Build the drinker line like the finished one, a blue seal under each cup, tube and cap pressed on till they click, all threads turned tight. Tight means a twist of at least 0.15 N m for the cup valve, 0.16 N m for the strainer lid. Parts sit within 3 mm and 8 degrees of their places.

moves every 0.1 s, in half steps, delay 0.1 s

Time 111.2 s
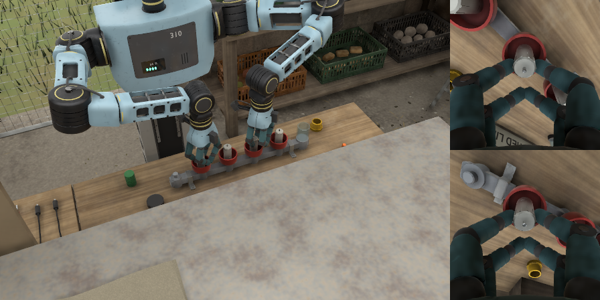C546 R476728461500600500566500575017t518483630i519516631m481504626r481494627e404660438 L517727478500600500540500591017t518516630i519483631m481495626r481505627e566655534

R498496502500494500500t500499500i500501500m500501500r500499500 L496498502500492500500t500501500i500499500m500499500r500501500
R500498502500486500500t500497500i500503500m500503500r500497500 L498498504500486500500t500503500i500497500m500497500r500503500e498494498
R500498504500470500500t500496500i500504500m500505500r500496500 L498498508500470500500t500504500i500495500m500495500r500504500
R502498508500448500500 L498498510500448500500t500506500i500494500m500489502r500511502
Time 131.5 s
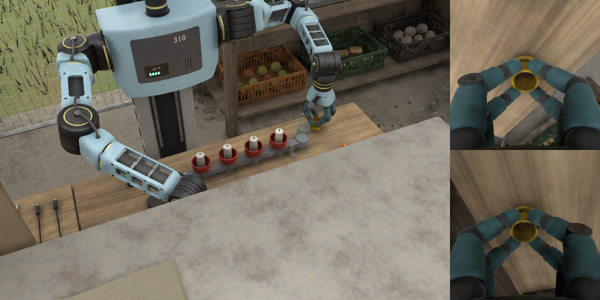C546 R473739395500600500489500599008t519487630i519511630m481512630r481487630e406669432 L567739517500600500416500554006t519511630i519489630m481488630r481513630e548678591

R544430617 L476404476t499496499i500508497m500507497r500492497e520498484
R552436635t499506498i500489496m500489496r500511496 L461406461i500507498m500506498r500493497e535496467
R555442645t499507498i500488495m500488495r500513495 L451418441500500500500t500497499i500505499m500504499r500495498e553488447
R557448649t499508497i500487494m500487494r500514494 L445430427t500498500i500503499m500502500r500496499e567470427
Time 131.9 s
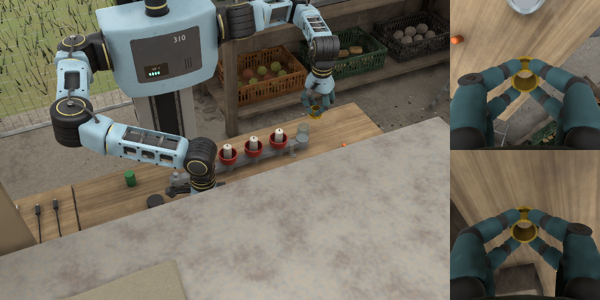C546 R482727417500600499489501599007t519488630i519511630m481512630r481487630e407663432 L562723511500600500416500554007t519511630i519488631m481487630r481513630e553677587

R557450649 L439444417t500499500i500502499m500502499r500498499e571462415
R559454651m500488495r500513495 L432456413t499500500i500502499m500501500r500499500
R559456649i500488495 L427466415i500501500
R557460645 L423474421m500500499r500499500
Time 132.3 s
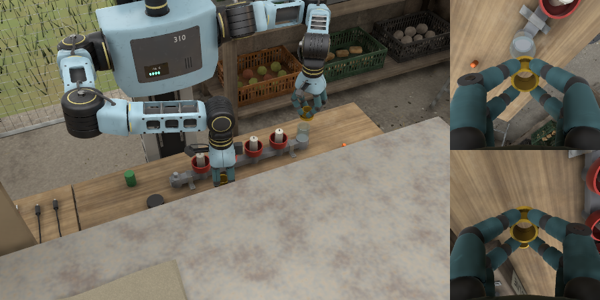C546 R492719442500600499489501599007t519488630i519511630m481511630r481488630e416658434 L551715497500600501416500554009t519512631i519487631m481486631r481514631e564669571

R548464627 L425482435m500500499r500499500
R538470609 L433488447t500500499i500501500
R527480578t500506498i500489495m500489495r500512495 L451494463t500501500m500500501
R517486552t500505498i500491496m500492496r500509496 L468498475i500500499r500500499
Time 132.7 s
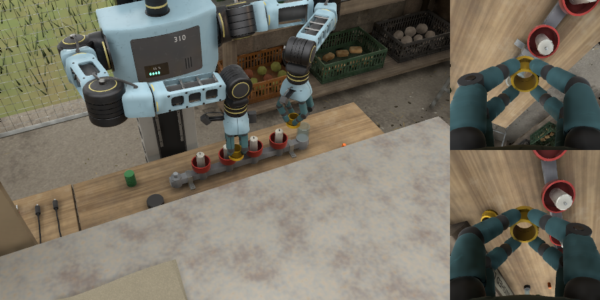C546 R500714461499600499489501599007t519488630i519511630m481512630r481488630e427655440 L540713487500600501416500554010t519513631i519487631m481485630r481515631e570661556

R508492528t500504499i500493497m500493497r500508497 L482500486t500497499i500504498m500504499r500496498
Rt499503499m500494498r500507497 Li500505498m500505498r500495498
Rt499504499r500508497 Lm500505498
Lt500497499i500506498m500505498r500494498
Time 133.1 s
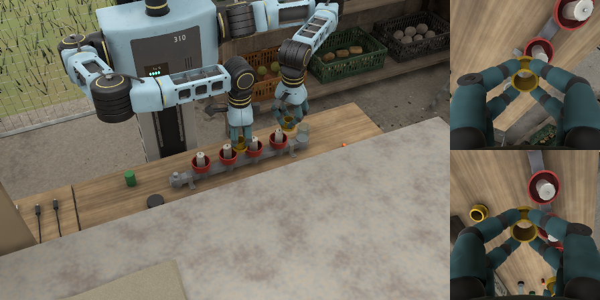C546 R501713465500600500489500599008t519487630i519511630m481512630r481487630e429655441 L538713485500600500416500554009t519512630i519488630m481486630r481514630e570660554

Lt500496499i500507498m500506498r500493498
B499500500
Rt500503499i500494498m500494498r500506498 B492500501
Lt499498499i500505498m500504499r500495499 B481501503
Ri500495498m500495498 Li500503498m500502499r500497499 B476502503
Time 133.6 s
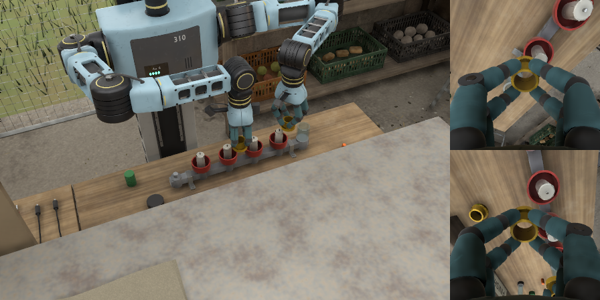C546 R501713466500600501489499599008t519487630i519511630m481512630r481487630e428655444 L537713486500600501416499554008t519512630i519488631m481487630r481514630e569660558

Rr500505498 L496496510t499499500i500502499m500501500r500498499 B482501502
Rt499502499 Lm500501500
Ri500495498m500496498 Lt500499500
Lt500499500i500502500r500498500
